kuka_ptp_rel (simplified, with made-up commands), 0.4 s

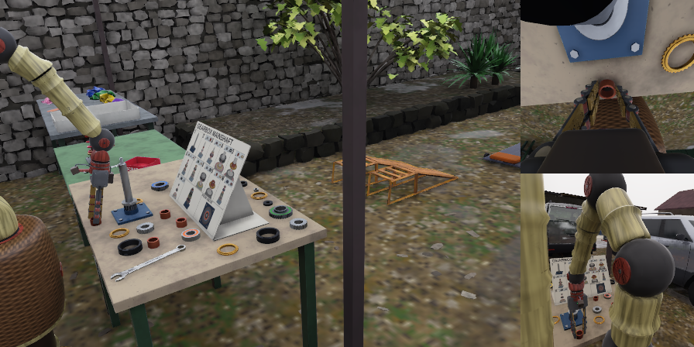R joints -5 -2 36 116 2 45 4, 350 38 32, -27 0 -96, 0 -100 0, 35. Torso joints 105. Base. Camera 319 -1499 670, 38 86 -35, 90 -43 -7

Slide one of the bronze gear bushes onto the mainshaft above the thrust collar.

PTP_REL {A1 -0.01, A2 -2.30, A3 -2.00, A4 0.67, A5 -0.14, A6 3.62, A7 0.21}
GRIP(0.2)
